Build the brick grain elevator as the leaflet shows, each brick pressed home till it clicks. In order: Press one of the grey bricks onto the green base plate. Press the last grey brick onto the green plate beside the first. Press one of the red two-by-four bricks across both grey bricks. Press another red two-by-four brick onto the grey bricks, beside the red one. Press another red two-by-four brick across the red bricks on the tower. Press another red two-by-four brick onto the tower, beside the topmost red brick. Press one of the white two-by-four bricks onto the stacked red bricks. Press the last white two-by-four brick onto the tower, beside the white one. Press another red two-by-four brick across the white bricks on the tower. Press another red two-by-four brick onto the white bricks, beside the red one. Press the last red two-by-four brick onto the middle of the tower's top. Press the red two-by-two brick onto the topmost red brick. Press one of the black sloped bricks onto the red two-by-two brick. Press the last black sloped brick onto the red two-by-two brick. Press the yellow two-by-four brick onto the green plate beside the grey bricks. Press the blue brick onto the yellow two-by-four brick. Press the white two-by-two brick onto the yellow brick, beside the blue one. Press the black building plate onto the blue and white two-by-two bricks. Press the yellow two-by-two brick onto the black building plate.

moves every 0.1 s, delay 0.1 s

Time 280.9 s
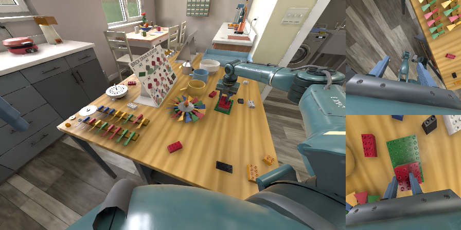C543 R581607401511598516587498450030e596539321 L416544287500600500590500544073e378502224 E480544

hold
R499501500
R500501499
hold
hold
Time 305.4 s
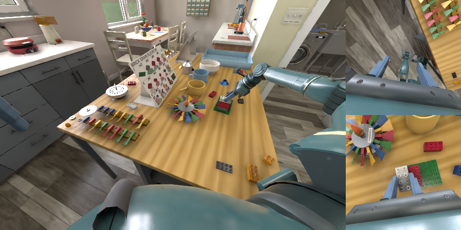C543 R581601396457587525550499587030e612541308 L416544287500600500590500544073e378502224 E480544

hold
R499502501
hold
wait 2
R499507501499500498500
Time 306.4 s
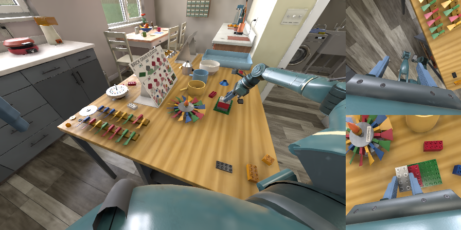C543 R581601396459588525550498587030e611541310 L416544287500600501590500544073e378502225 E480544

R499515500501500502500
R499515500501500502500
R498514500499500500500
R498514501498500498500
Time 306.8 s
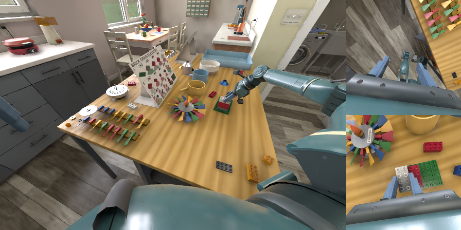C543 R582602396456585527550498587030e612542309 L416544287500600501590500544073e378502225 E480544

R498514501497500497500
R498514501497500496500
hold
hold
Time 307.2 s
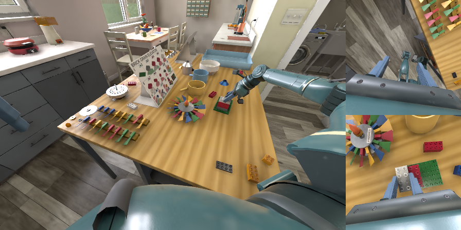C543 R581602397457586527550499586030e612541309 L416544287500600501590500544073e378502225 E480544

R499507500499500499500
R500501500500500500511
R500500500
hold
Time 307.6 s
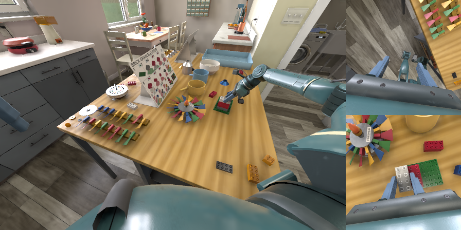C544 R581602396457586526550499586040e612541308 L416544287500600500590500544073e378502224 E480544

hold
R499498500
R500491500
R500483500
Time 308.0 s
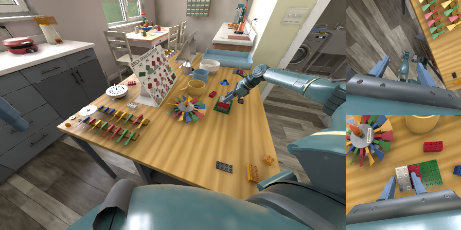C543 R581601396457586526550499586041e612541308 L416544287500600500590500544073e378502224 E480544

R500477501
R500476500
R500480500
R500485500
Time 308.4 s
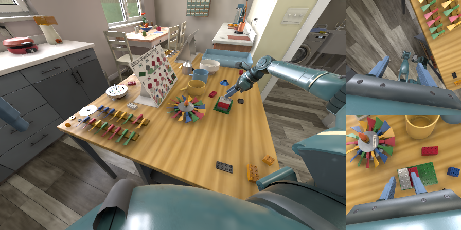C543 R581592396457586527550498586041e613539307 L416544287500600500590500544073e378502224 E480544

R500490501
R500494501
R500498500
hold
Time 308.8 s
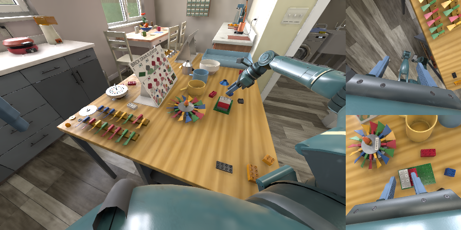C543 R581588396457586527550499586041e613538307 L416544287500600500590500544073e378502224 E480544

hold
R500500500
hold
B502503500
B506509500
B510515500
B514521499
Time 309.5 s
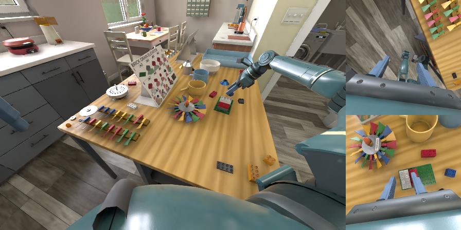C543 R581588396457586527550499586041e613538307 L416544287500600500590500544073e378502224 E480544

B518526499
B521530499
B523533499
B524535499
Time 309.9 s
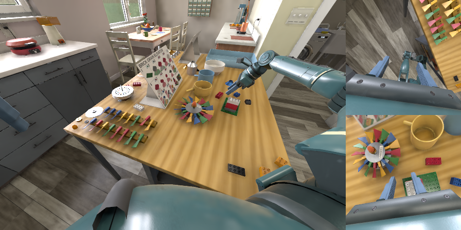C543 R581588396457586527550499586041e613538307 L416544287500600500590500544073e378502224 E480544

B525536499
B525536499
B524535499
B522533499
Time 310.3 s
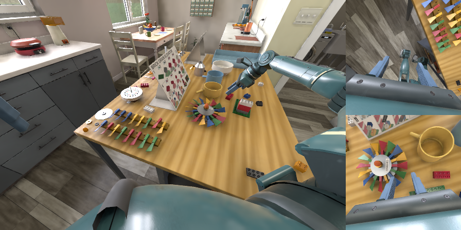C543 R581588396457586527550499586041e613538307 L416544287500600500590500544073e378502224 E480544

B520530499
B517525499
B514520499
B510514500
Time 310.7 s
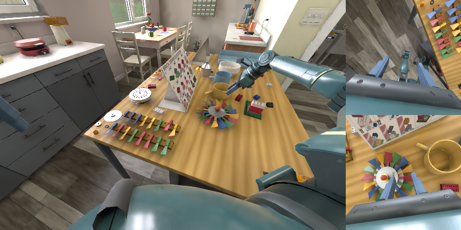C543 R581588396457586526550498586041e612538307 L416544287500600500590500544073e377502225 E480544

B506508500
hold
hold
hold
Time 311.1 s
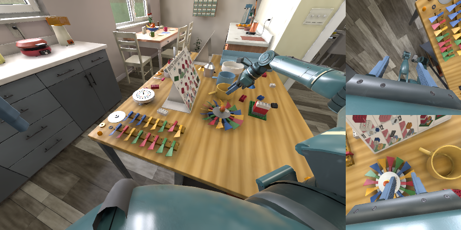C543 R581588396457586526550498586041e613538307 L416544287500600500590500544073e378502224 E480544

hold
hold
R496489500500502500500
R491476500500504500500
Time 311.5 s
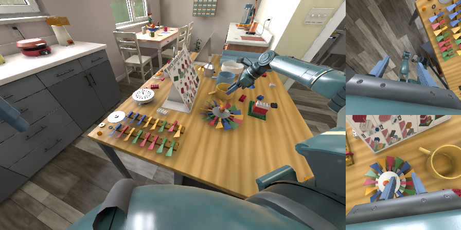C543 R581588396457586527550499586041e613538307 L416544287500600500590500544073e378502224 E480544

R486462500500507499500
R483455499499508499500
R480450499499509499500
R478450499499510499540
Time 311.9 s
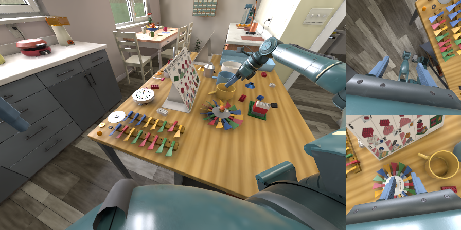C543 R576574396460587530558499582041e614535306 L416544287500600500590500544073e378502224 E480544

R473454499499513499540
R467462498498515499540e489482509
R463473498498517500537e487483511
R461484498498518500500e485489513
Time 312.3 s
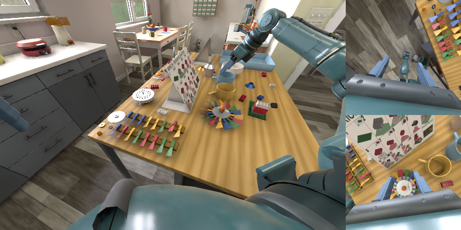C543 R567556395466588534570499572055e610529310 L416544287500600500590500544073e378502224 E480544

R461494497498519500500e484494514
R461498497498519500500e482492514
R461501496497519500500e479491515
R460500496497519500500e476489515
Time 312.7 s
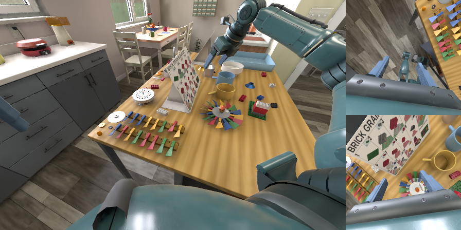C543 R549550394478589540588500548088e603524315 L416544287500600500590500544073e378502224 E480544

R460500496498519500500
R461500496498519500500
R461501496498519500500
R461501496498519500500
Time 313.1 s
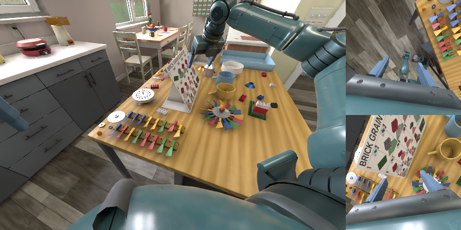C543 R532550392489591541597502523088e592520322 L416544287500600500590500544073e378502224 E480544

R460500496498519500500
R461500496498519500500
R461501495497519500500
R461501495497519500500e453491507
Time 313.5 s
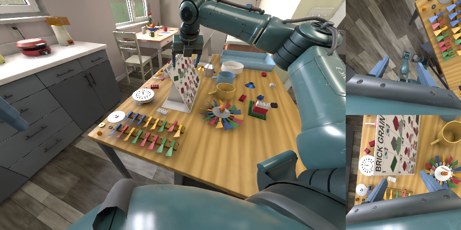C543 R517550391499592540600502498088e575517328 L416544287500600500590500544073e378502224 E480544

R460501495498519500500e451492504
R461503495499518500500e451496502
R462512495498518500500e450503500
R464522496498517500500
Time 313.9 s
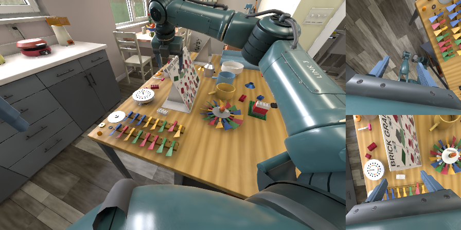C543 R501551389510593535596501471088e555514330 L416544287500600500590500544073e378502224 E480544

R474536497499512500500
R485547498500507500500
R494553499
R498554499e502524505
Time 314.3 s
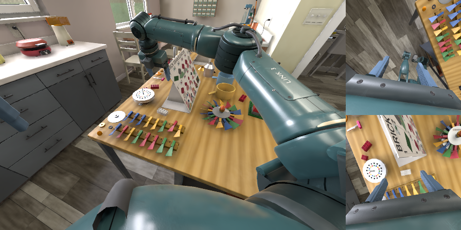C543 R488562387517594530587500451088e541521331 L416544287500600500590500544073e378502224 E480544

R500555500e503524504
R501555500e501524503
R501552500
R500547499
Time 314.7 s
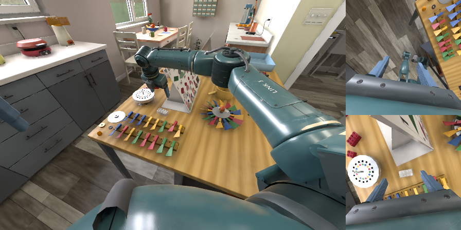C543 R487588387518594530587500450088e541531332 L416544287500600500590500544073e378502224 E480544

R499536499
R500525500
R500516500
R500510499
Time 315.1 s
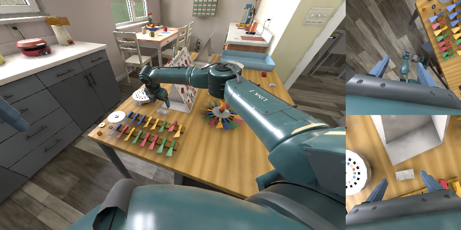C543 R487604387517594530587500450088e540540332 L416544287500600500590500544073e378502224 E480544

hold
R500501500
R500500501
hold
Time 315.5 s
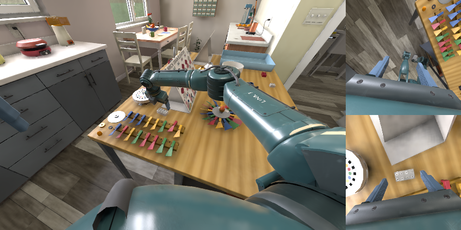C543 R487607387517594530587500450088e540541332 L416544287500600500590500544073e378502224 E480544

hold
hold
R501509501499501500500
R502518502499502500500
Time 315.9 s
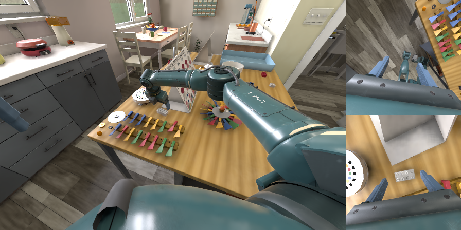C543 R487607387517594530587500450088e540541332 L416544287500600500590500544073e378502224 E480544

R502524502
R502523501500501500500
R501519500
R500513500
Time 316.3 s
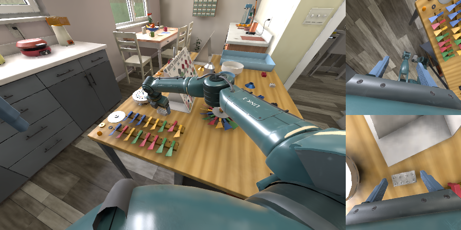C543 R488617388518594529585499448088e538546331 L416544287500600500590500544073e378502224 E480544

hold
R500502500
hold
R500500500500500500460
R500500500500500500460
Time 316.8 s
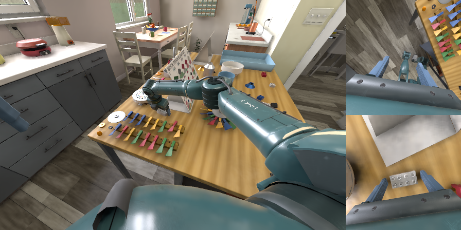C543 R488619388518594529585500448088e537549331 L416544287500600500590500544073e378502224 E480544

R500500500500500500460
R500500500500500500460
R500500500500500500460
R500500500500500500490
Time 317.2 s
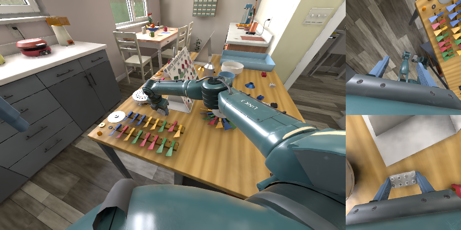C543 R488619388518594529585500448063e537549331 L416544287500600500590500544073e378502224 E480544

R500500500500500500490
R500500500500500500490
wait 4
R504489500e506489503
R509476500
R516463500
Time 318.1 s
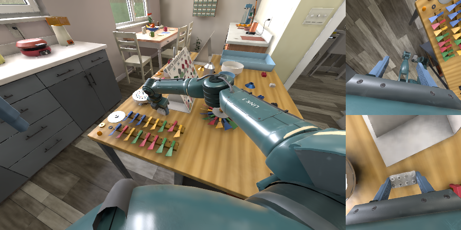C543 R489616388518594529586500448063e538547331 L416544287500600500590500544073e378502224 E480544

R522458498
R529457494
R535462488
R541471481e550479498
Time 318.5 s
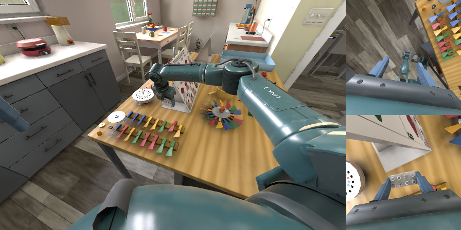C543 R499599386518594529586500448063e551537333 L416544287500600500590500544073e378502224 E480544

R544481476e552483494
R547490473499499500500
R548496472
R550498474
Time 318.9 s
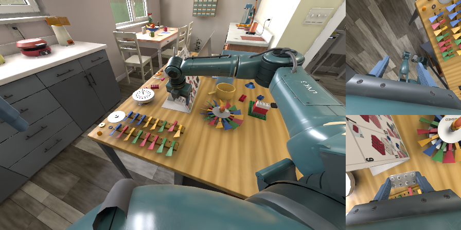C543 R517592376517594529586500449063e573530331 L416544287500600500590500544073e378502224 E480544

R551499477
R552499482
R554499486e547501471
R555498490500499499500e544500468
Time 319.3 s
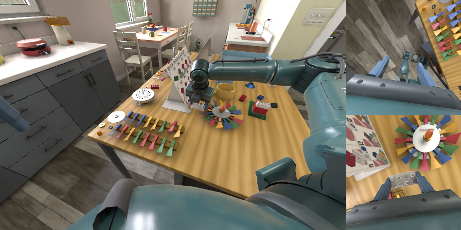C543 R539591367517594529586500449063e595531322 L416544287500600500590500544073e378502224 E480544

R555498494
R555498499
R554498503499500500500
R554499508
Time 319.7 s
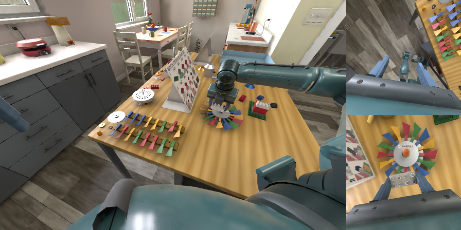C543 R559591365517594530587500450063e612532308 L416544287500600500590500544073e378502224 E480544

R554499511500499500500
R554498515
R552498518
R551499521
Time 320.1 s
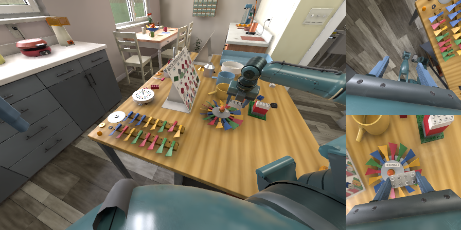C543 R585590370516594529587500451063e621535296 L416544287500600500590500544073e378502224 E480544

R550499523
R550499524
R550499524
R549498525501499499500
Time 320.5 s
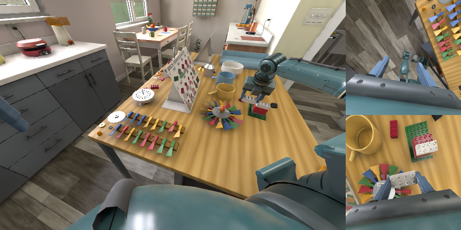C543 R606590379516594529587500451063e623536293 L416544287500600500590500544073e378502224 E480544

R549499524
R546501522e492495513 Le500500499
R541502519
R532502515
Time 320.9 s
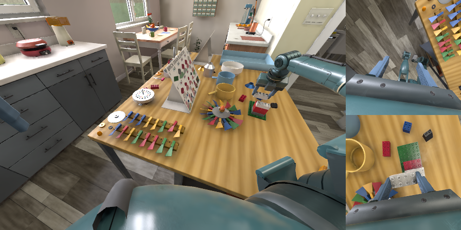C543 R626590389516594529588500452063e621535297 L416544287500600500590500544073e378502224 E480544

R522505509
R513505505
R508503502
R504502501
